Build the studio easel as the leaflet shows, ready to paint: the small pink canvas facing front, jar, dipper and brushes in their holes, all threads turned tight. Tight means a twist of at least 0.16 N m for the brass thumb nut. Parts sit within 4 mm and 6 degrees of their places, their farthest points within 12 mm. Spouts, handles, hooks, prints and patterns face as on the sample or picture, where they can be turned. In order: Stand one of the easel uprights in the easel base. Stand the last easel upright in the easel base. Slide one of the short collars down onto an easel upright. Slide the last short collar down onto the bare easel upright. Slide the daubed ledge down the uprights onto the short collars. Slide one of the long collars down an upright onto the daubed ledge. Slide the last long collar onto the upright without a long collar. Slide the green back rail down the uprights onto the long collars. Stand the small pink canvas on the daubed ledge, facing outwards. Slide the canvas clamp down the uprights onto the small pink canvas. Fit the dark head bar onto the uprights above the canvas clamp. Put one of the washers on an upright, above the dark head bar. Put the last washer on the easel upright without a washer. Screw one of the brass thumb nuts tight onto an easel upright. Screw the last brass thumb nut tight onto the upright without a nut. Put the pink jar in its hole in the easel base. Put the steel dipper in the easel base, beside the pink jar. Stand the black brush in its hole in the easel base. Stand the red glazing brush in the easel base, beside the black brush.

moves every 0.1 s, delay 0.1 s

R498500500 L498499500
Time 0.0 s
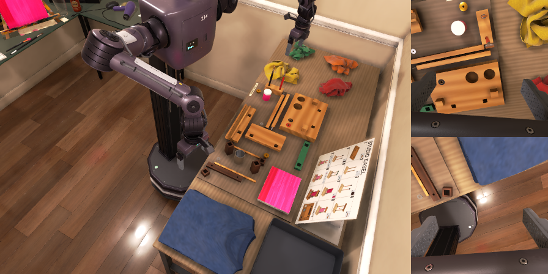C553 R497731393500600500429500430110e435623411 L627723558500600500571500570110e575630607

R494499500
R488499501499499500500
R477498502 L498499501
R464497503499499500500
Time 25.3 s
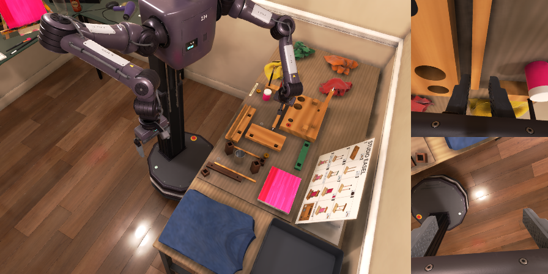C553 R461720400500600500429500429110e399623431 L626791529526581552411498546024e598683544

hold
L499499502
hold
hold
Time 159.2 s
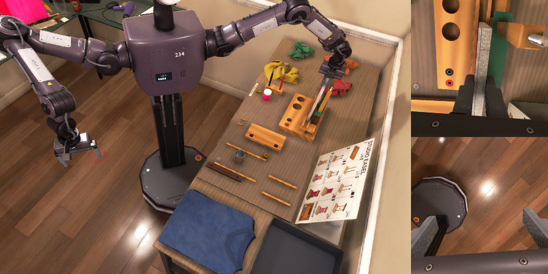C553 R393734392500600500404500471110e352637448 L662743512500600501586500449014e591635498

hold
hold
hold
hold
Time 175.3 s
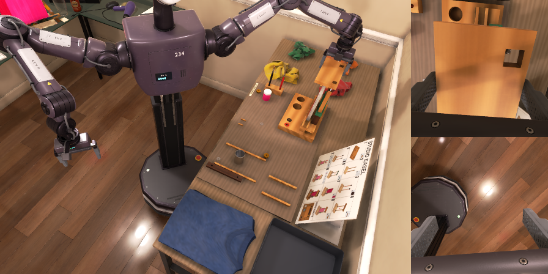C553 R393734392500600500404500471110e352636448 L665722517500600499586500450102e587633517

hold
hold
L498498500
L498498500
hold
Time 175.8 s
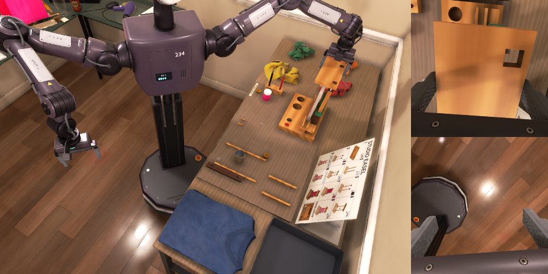C553 R393734392500600500404500471110e352636447 L665723517500600499586500449102e587633517

hold
L499501500
L499504500
L500507500
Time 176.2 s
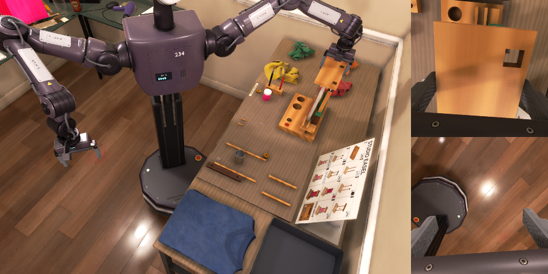C553 R393734392500600500404500471110e352636447 L665723517500600499586500449102e587634516

L500509500500499500500
L499508498
L499505496500500500500
L500504494
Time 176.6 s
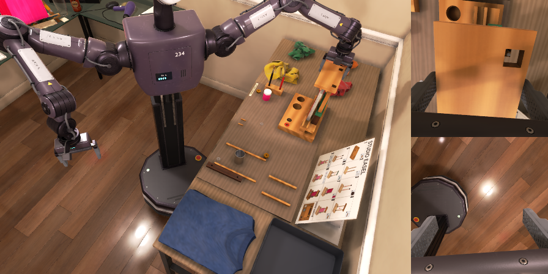C553 R393734392500600500404500471110e352636447 L666728516500600500587500450102e588636516

L500503494
L500501496
L500500498
L499499499
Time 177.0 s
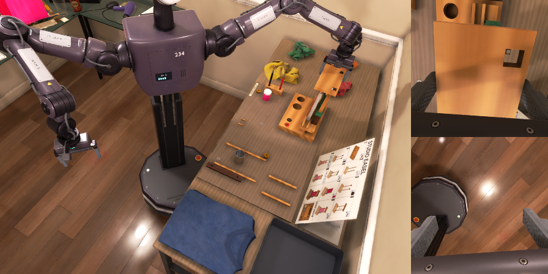C553 R393734392500600500404500471110e352636447 L667729514500600500586500450102e589637515

hold
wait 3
L497497501
hold
hold
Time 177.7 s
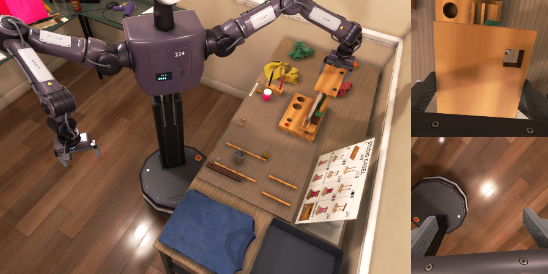C553 R393734392500600500404500471110e352636447 L667729513500600500587500450102e589637515

hold
L498499502
L497499504
L497499505
L497500506
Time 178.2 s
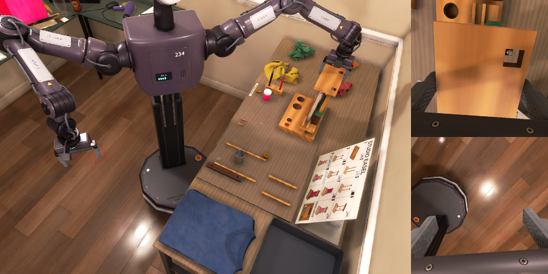C553 R393734392500600500404500471110e352636447 L666730514500600500587500450102e589637516

L497503505
L497505502
L498505500
L498503500
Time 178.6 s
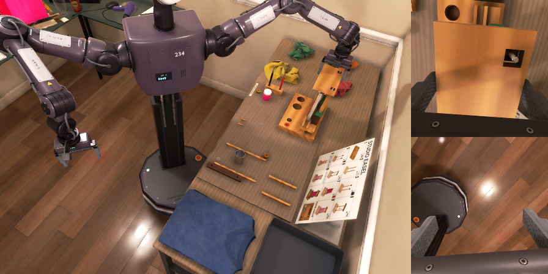C553 R393734392500600500404500471110e352636447 L666731516500600500587500450102e589638517

L498501501
L498499501
hold
hold
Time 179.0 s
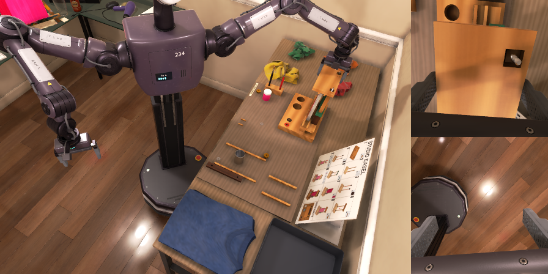C553 R393734392500600500404500471110e352636447 L666733516500600500587500450102e589639517

L498499501
L498501501
L497504502
L497505503
L497504503
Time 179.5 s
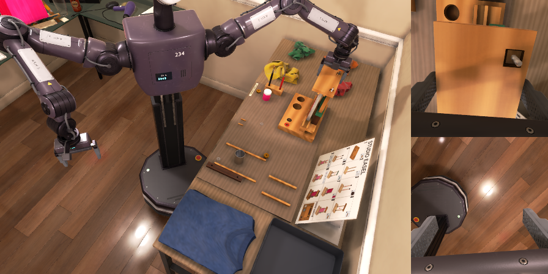C553 R393734392500600500404500471110e352636447 L666734516500600500587500450102e589639518

L498502502
hold
L498499501
hold
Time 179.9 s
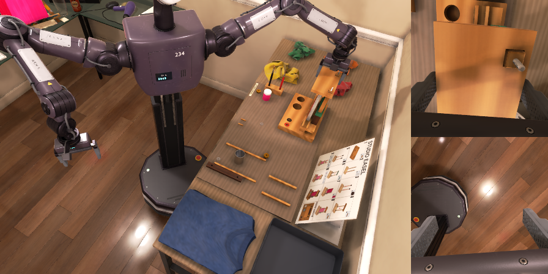C553 R393734392500600500404500471110e352636447 L665736516500600500586500450102e590640518

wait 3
L498499501
L499500501
L499502501
L498502501
L498501501
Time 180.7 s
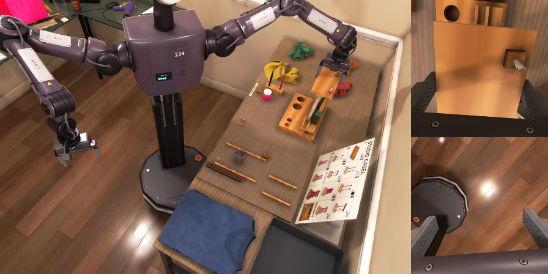C553 R393734392500600500404500471110e352636447 L666737517500600500586500450102e590641518

hold
hold
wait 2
L498499501
L498500501
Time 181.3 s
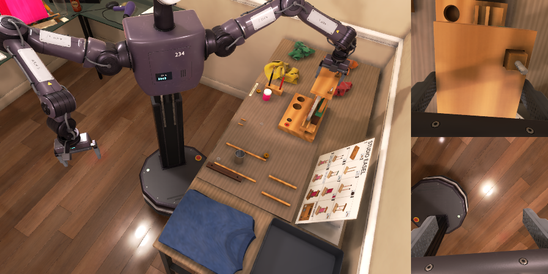C553 R393734392500600500404500471110e352636447 L665738517500600500586500450102e590641518

L498501501
L498501501
L499500501
hold
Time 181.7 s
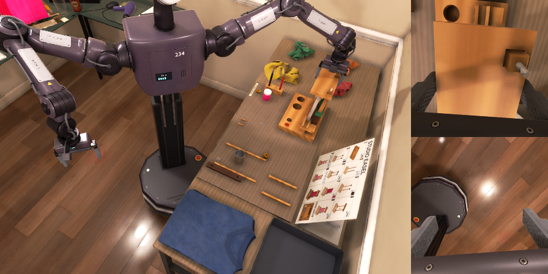C553 R393734392500600500404500471110e352636447 L665739517500600500586500450102e590641519

L498500500500500500510
hold
hold
hold
L499499501
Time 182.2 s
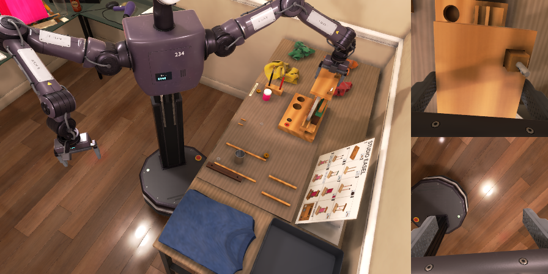C553 R393734392500600500404500471110e352636447 L665739517500600500586500450110e590642518

hold
hold
hold
L497492500
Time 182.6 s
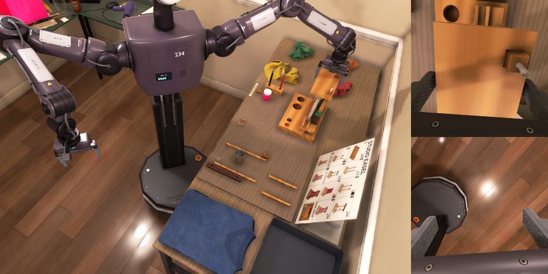C553 R393734392500600500404500471110e352636447 L665739517500600500586500450110e591642518

L496484499499500500500
L491474495498500500500
L483467489497499500500
L475464480495498500500
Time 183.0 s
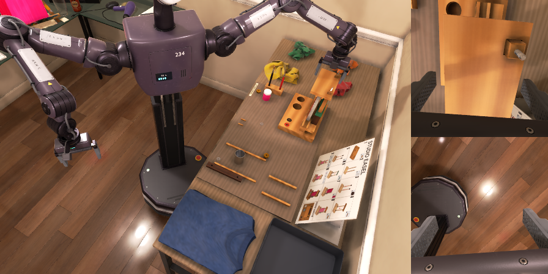C553 R393734392500600500404500471110e352636447 L663731515500600498587499450110e588637519

L469468473494496501500
L464476468495494502500
L462486465496492503500
L461499466497489504500
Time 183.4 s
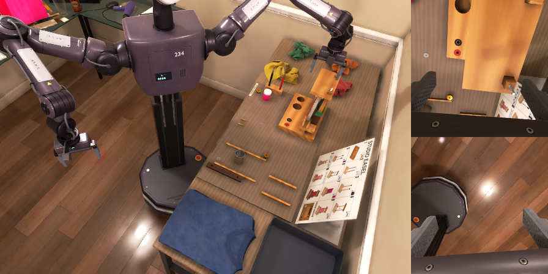C553 R393734392500600500404500471110e352636447 L648719503499600491590497457110e578627527

L460511469499487504500e490502516
L460522473501485505500e496507512
L461529477503484505500
L463535479505484505500
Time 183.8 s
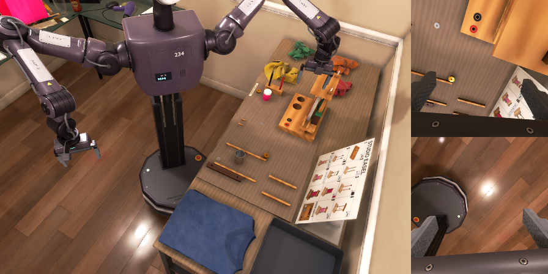C553 R393734392500600500404500471110e352637447 L631726490495599490597503477110e573627534

L465537481506484504500
L466539481506485504500
L466539482506486504500
L465538482507486504500
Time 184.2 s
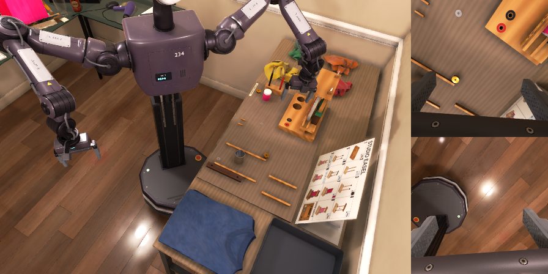C553 R393734392500600500404500471110e352637447 L615743482490599498600510501110e579635535

L465537482507486503500
L467534483506487502500
L471529485505490502500
L478520489504493502500
